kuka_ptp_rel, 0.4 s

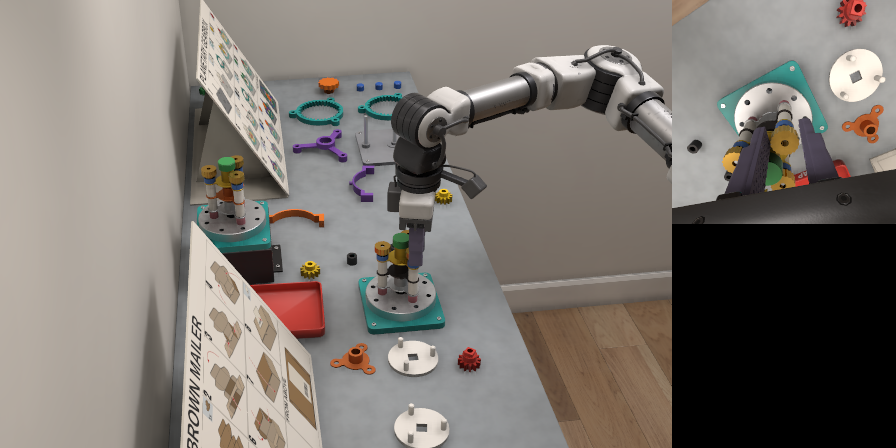R joints 82 99 -83 110 -79 94 -135, 655 -200 926, 0 0 -100, 27 96 0, 29. Torso joints 579. Base. Camera 900 930 1740, -9 -83 -55, -99 12 -3

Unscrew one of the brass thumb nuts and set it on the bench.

PTP_REL {A1 -0.05, A2 3.32, A3 -2.26, A4 -0.28, A5 2.38, A6 -3.31, A7 45.90}
GRIP(38.8)
